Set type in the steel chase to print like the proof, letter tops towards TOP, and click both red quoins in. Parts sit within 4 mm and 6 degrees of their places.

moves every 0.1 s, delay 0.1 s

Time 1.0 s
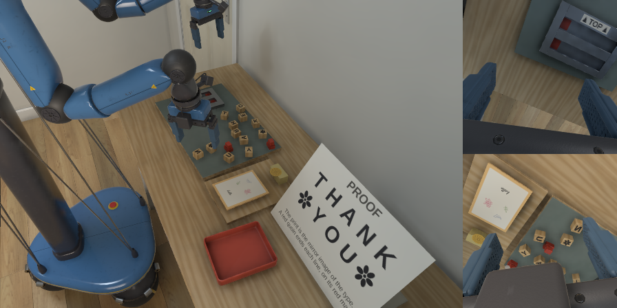C544 R473653417511599505406508534094e391620416 L475644544510600499423507436094e394605528

hold
B500500505
B500499517
B501499532
B501498546
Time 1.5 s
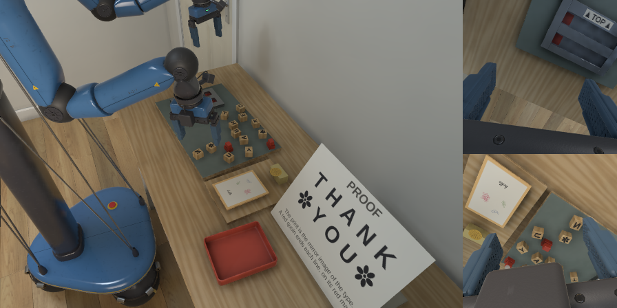C544 R475653421510599506405508530094e392620417 L472644548510600499426507433094e392605529

B502498557
B502497565
B502498567
B501498566
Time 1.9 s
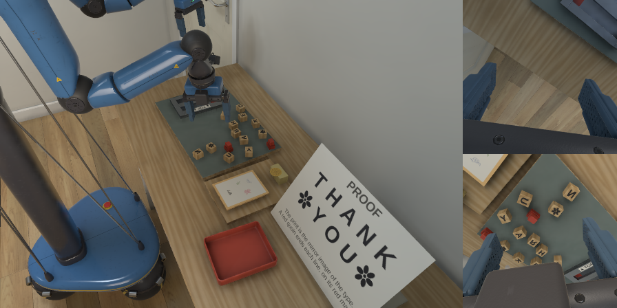C544 R481653446509599507401508512094e400620425 L455644570510600501439507421094e381605536

B501498560
B501497550
B501498538
B501499523
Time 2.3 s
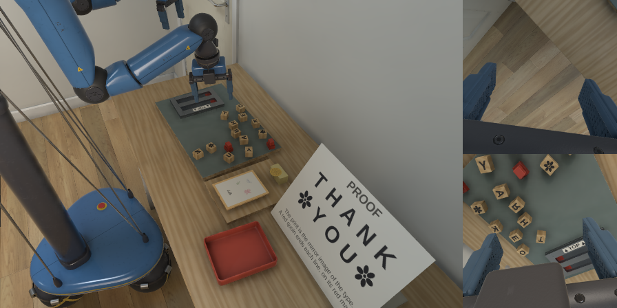C544 R482653469508599509400508495094e406620436 L435644587510600503454507412094e367605542

hold
hold
hold
hold
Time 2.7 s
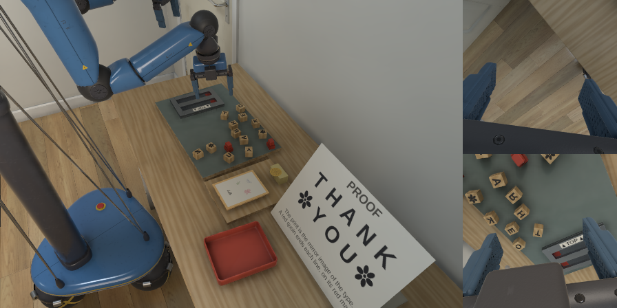C544 R482653473507599509401508493094e407620438 L432644590509600503456507410094e364605542

hold
hold
hold
R500500500 L500500500
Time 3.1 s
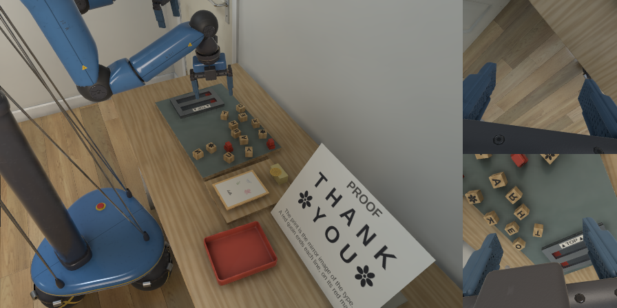C544 R482653473508599509401508493094e407620438 L432644589509600503456507410094e364605542

hold
hold
R508489507503509495500
R517477516505518491500
R527471525507522490500
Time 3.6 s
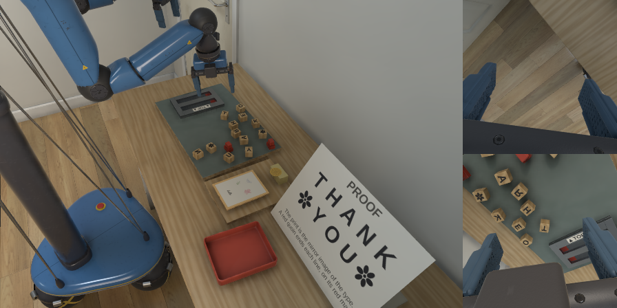C544 R484650475513599511401513503094e407620438 L432644589509600503456507410094e364605542

R535470532509523491500
R538470535509524495500
R537472533508524498500
R529479526507521499500
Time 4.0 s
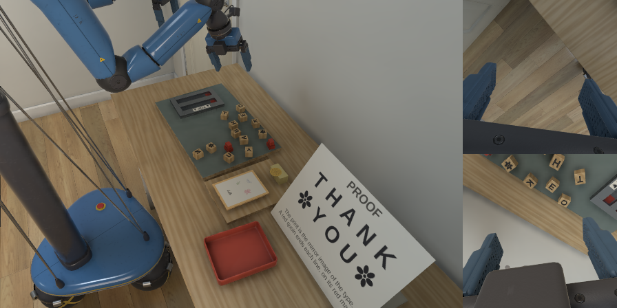C544 R499636489528595515410520539094e418617445 L432644589509600503456507410094e364605542

R519486517506517499500
R509492508504510499500
hold
hold
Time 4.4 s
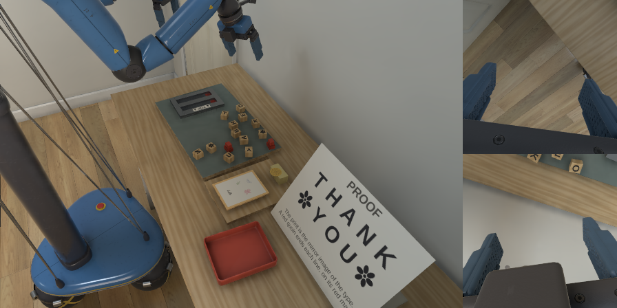C544 R507631495532593515421518559094e427614451 L432644590509600503456507410094e364605542

hold
R498500500496490499460
R496501502492479498460
R491508504489470498460
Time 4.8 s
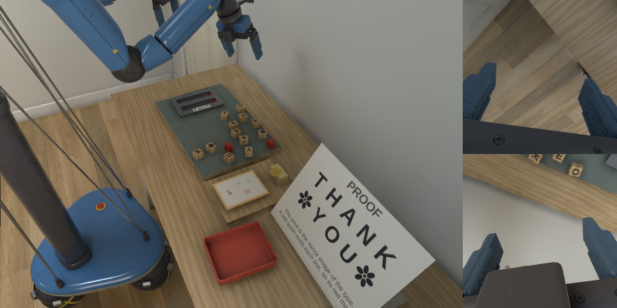C544 R506631496531594515413522544094e426614451 L432644589509600503456507410094e364605542

R486516505487464498500
R484522505487462498500
R483526506488461499460
R482529506488460499468
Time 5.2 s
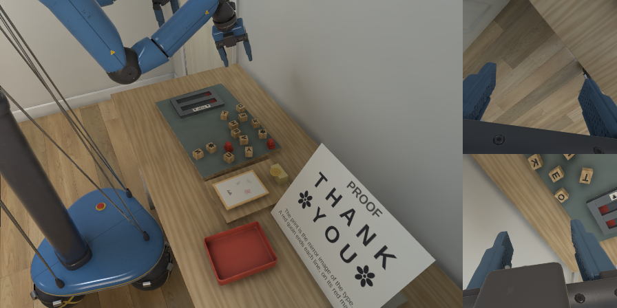C544 R500639498527596513404528493061e423615451 L432644590509600503456507410094e364605542

R482530506488461500500
R482530507487461502500
R484529507487461503500
R485528506487461505500
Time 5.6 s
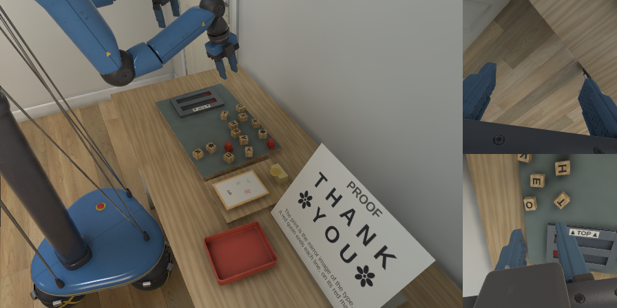C544 R492653501519598508427519435036e419616450 L432644589509600503456507410094e364605542

R487526504487463506500
R491518503491470505500
R495511502495478504500
R497505500498488502500
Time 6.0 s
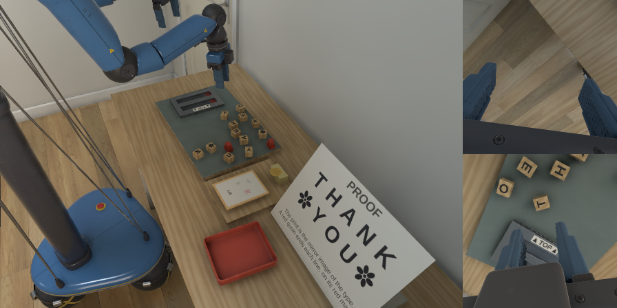C544 R488663503509600499468502405036e420615453 L432644590509600503456507410094e364605542

hold
R500499500
hold
hold
hold
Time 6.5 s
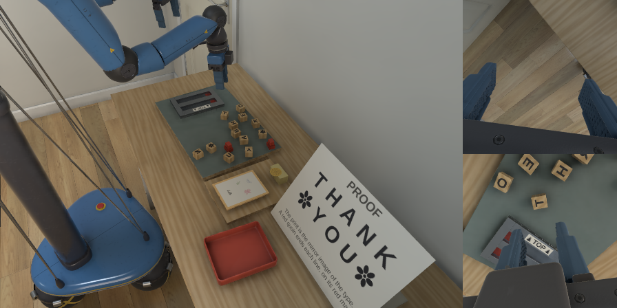C544 R487664503508600498474500403036e421615454 L432644589509600503456507410094e364605542

R500501500 L500502500
R500507500e500508500 L500507500e500508500
R500515499e500517500 L500515500e500517500
R500522499e500521500 L500521500e500521500
R500526500e499520500 L500525500e499521499
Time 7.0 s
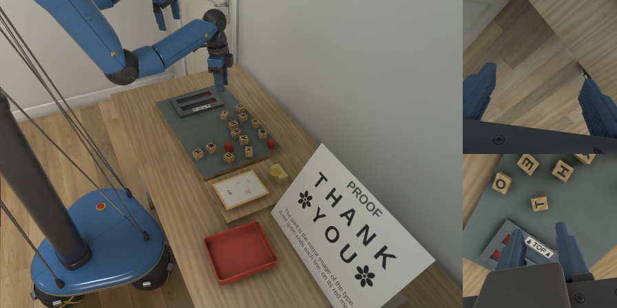C544 R487667503508600498474500403036e421619454 L432648589509600503456507410094e364609542

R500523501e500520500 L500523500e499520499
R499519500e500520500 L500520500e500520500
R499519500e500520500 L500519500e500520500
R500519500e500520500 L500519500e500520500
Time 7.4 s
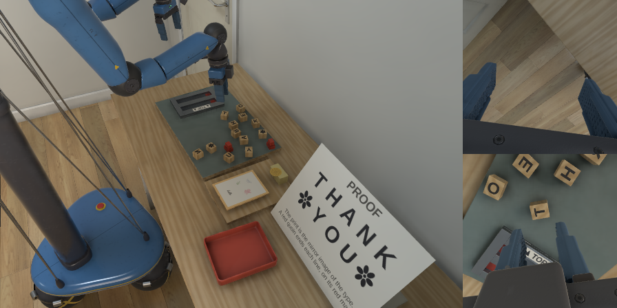C544 R487678503508600498474500403036e421628454 L432658590509600503456507410094e364618542

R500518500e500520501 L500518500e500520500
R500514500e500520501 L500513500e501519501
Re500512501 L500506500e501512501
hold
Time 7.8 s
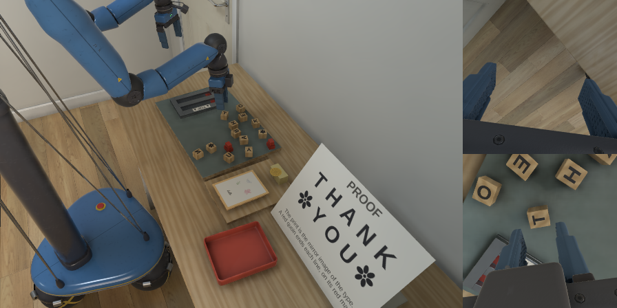C544 R487686503508600498474500403036e421637454 L432666590509600503456507410094e364627542

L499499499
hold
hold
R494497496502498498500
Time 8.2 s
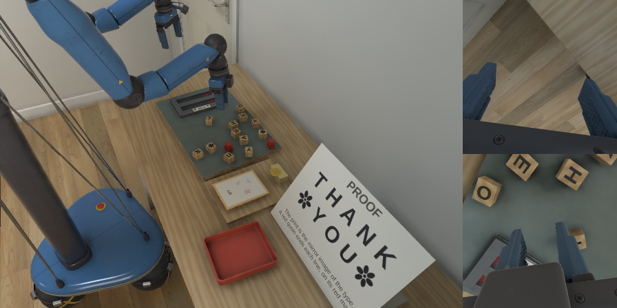C544 R487686503508600498474500403036e421638454 L432666589509600503456507410094e364627542

R486494491504496496500
R478496486503495497500
R473500483500495499500
R476504485497495502500
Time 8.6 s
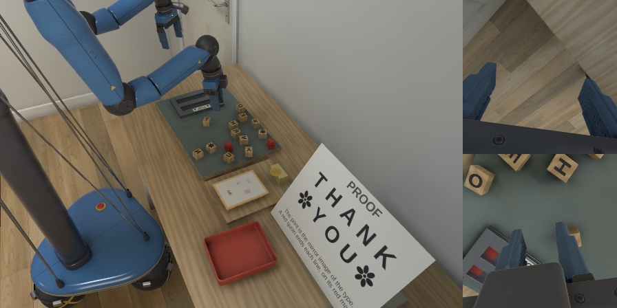C544 R482684499512599503479505402036e414641448 L432666590509600503456507410094e364628542

R483507490495496504500
R491505495
hold
hold
